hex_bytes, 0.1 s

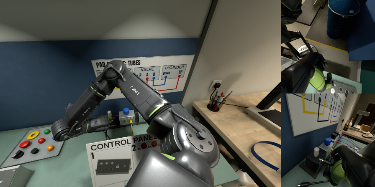R -204 472 344, -2 89 46, 92 -16 37, 1, tips 18 35 105, 19 57 107, 7 45 63, -11 43 55, -23 42 51. L -479 224 -127, -69 73 -1, -60 -56 57, 12, tips 18 -28 106, 17 -66 108, 7 -44 74, -10 -40 66, -21 -39 60. Base. Head -56 36. Camera 576, 0 59 81, 100 0 0

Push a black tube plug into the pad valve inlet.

7AA92F8177A77ED85EFFF800800800800800800800800800800800800800800800800800800800800800E05800800800800800800800800800800800800800800800800800800800800
